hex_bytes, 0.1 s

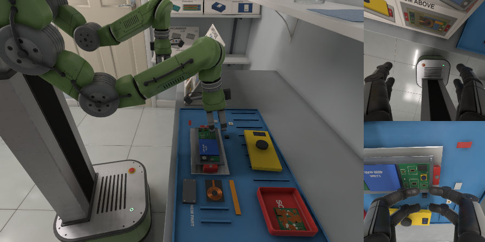R 122 411 524, 21 98 -1, 2 0 100, 16, tips 18 -16 130, 18 16 131, -18 16 130, -18 -15 131. L -79 340 815, 0 100 0, 20 0 -98, 126, tips 18 74 147, 18 -74 147, -18 -74 147, -18 74 147. Base. Camera 465, 0 59 80, 100 0 0

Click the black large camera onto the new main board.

7567FA862800800800E03800800800800800800800800800800800800800800800800800800000800800800800800800800800800800800800800800800
